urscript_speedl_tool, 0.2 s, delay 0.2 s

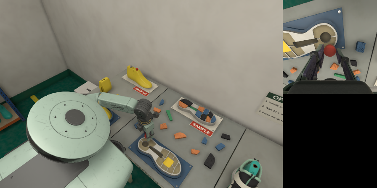R 8 830 541, 8 99 8, -58 -2 82, 36. Base. Camera 916, -2 69 73, 100 3 0

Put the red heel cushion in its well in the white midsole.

speedl(in_tool([0.012, -0.001, 0.028, -0.03, 0.04, -0.19]), a=5)
rq_move(191)
set_base([0.000, 0.000, 0.00])
